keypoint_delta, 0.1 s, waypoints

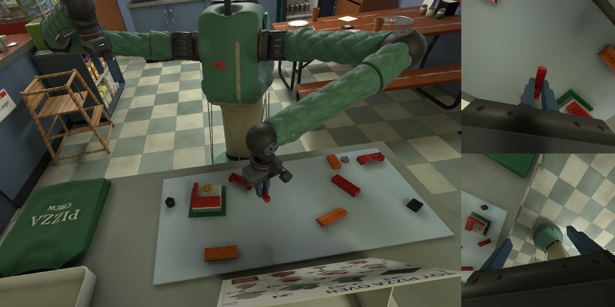R -449 330 818, 0 100 0, -73 0 68, 110. L 52 615 502, 1 100 1, -88 1 -48, 14. Base. Camera 715, -5 66 75, 100 8 0

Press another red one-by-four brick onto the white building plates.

R500500500 L429498530510500511489501489 B500500500
